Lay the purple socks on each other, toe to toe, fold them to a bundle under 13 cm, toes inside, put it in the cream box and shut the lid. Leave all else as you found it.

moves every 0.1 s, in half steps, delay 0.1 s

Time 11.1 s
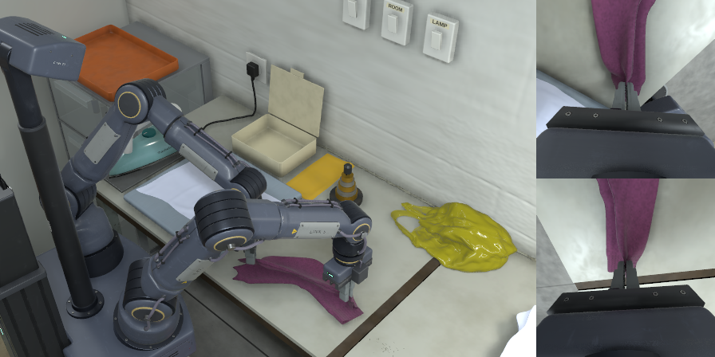C540 R539809503500600500575500567003e478714470 L485809533500600501481501402003e425718574

R487528480500516500523 L487530480498490500523
R493516489 L492516492
R495504497 L495504497
hold
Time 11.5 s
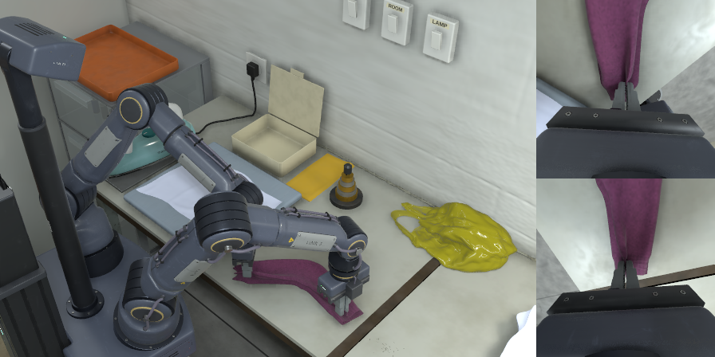C540 R537814500500600500581500559003e477714469 L483814530499600500487500401004e427719570

hold
hold
hold
hold
R495484503500504498500 L497466503501496496500
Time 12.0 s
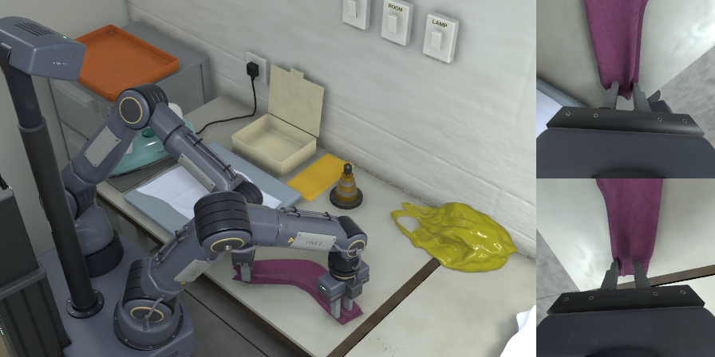C540 R537814500500600500581500559026e477714469 L483814529499600500487500401026e427719570

R487468507500506498500 L493432512502492491510
R478458511500508498500 L484412537504488489500
R469458516500512500504 L478406565503484487527
R454466523501516498500 L471416589503482485500e416456554
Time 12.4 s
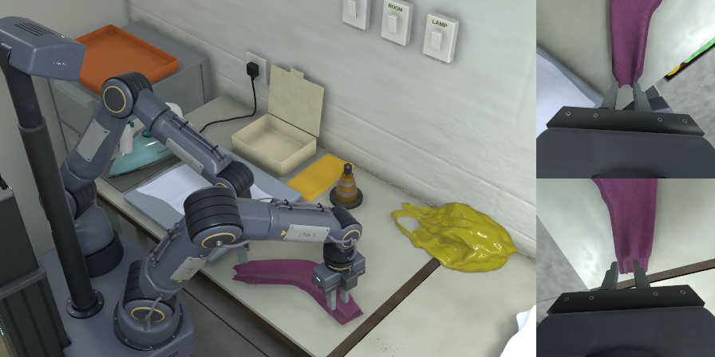C540 R534807502501600499584499554026e473711470 L481800535506600502494502400035e419712573

R440476533501520498507 L467426606504480483528
R432488536501522498500 L467434613504480483500
R434496536501522498504 L469438612505482485520
R434498536501520498500 L469438612505482485500
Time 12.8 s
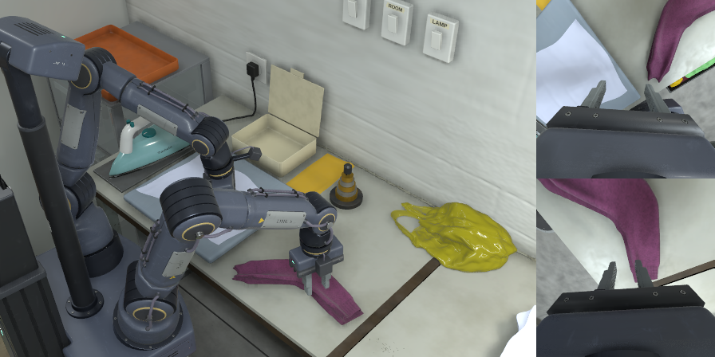C540 R523803508503600500590497543033e464707470 L475785555517598505508504400070e398704585

R432498536501520498503 L467436613505482485520
R432498536501520498500 L467436614505480485500
R434500534500520498504 L467438613507480484510
R432500536501520498500 L466442617506480482500
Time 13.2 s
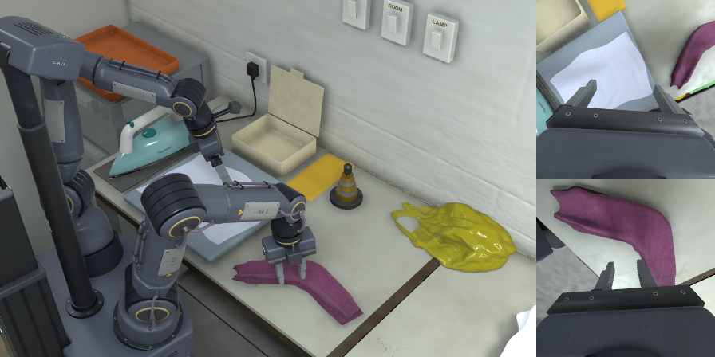C540 R507803517505600500596495527044e457704470 L468770583529595512524505403109e378701592

R434498536501520498503 L464450617504482483500
R434500534501522498500 L463458622505482485500
R434504534501522498500 L463464624505480485500
R438508533501518498500 L461466624506480482500
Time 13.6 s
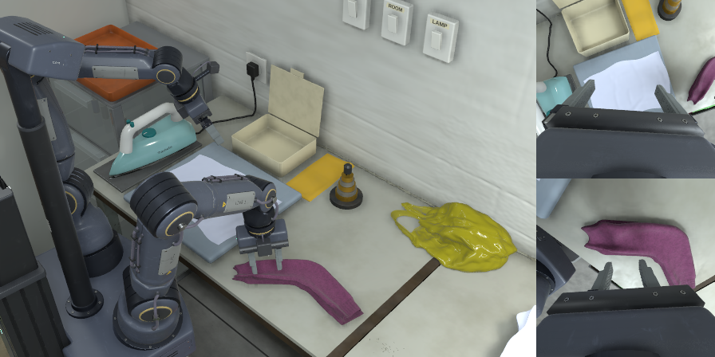C540 R493804525508600500599492511047e453703469 L461760609538590520538504408110e362702594

R447510529502512500500 L462468620506482482500
R456514523500508500500 L463470615505482485500
R465514518500506500500 L467472604503484487500
R474512512502506500500 L473478580504488489500
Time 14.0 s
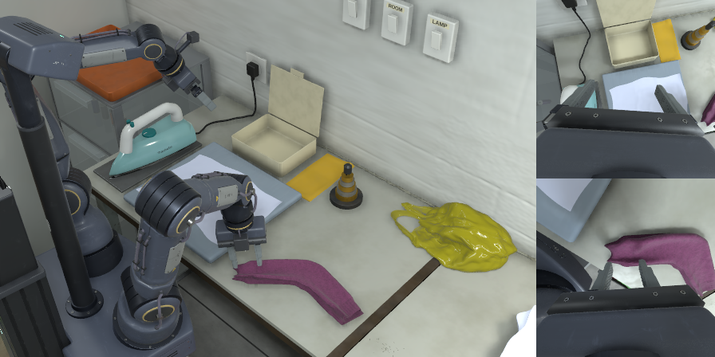C540 R483806530509600499600491503047e455703470 L454754633545585527550501413110e353703593

R479510509 L482484556504490493500
R487506505500502500500 L490490527
hold
L500498498500500498500
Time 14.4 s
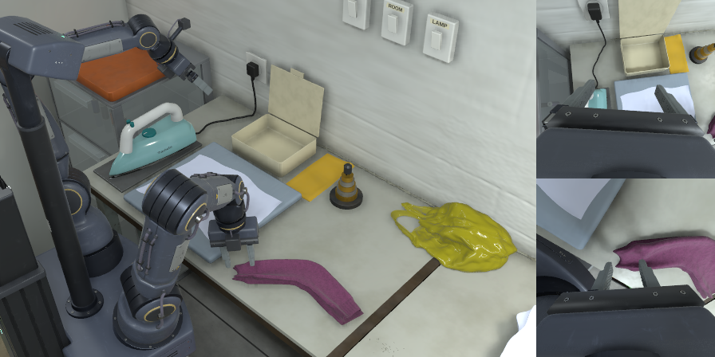C540 R479808533509600499600491499047e457704471 L450750646548582532556500417110e352703593

hold
hold
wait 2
R500500498 L499500496
R501502498 L501500496
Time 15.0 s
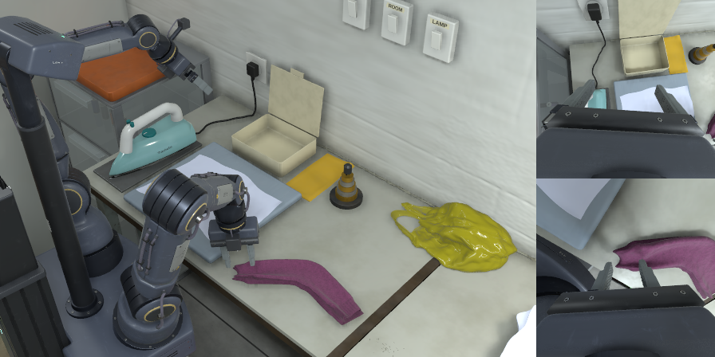C540 R479808533509600499600491499047e458704472 L450750646548582532556500417110e351703593

hold
hold
hold
R499514496
R501528494502500501500
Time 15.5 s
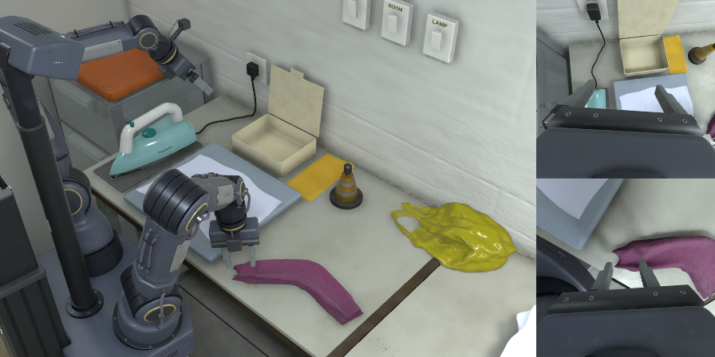C540 R479809532509600499600491499047e458704472 L450751645548582532556500417110e352703593

R501528494
R499522496
R500518500
R500514500500500498485
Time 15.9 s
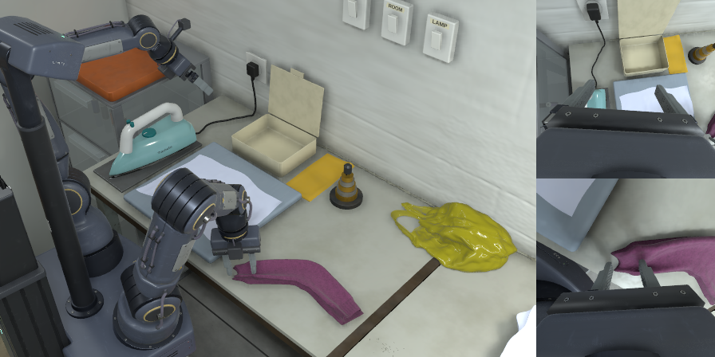C540 R479814532508600500600492499047e462705473 L450751645548582532556500417110e352703593

R504508499
R510504498500500500490
R516504498500500500490
R516502498500500500490
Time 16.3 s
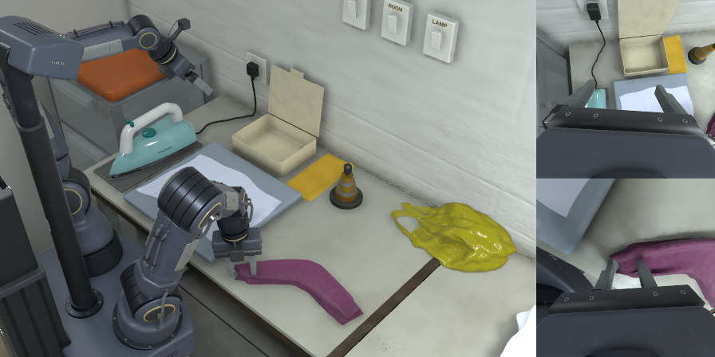C540 R481816532508600500600492499034e464705475 L450751645548582532556500417110e352703593

R514502499500500500490e510506498
R512502497500500500490e509506496
R508502498500500500490e506502499
R508502498500500498490e504500501
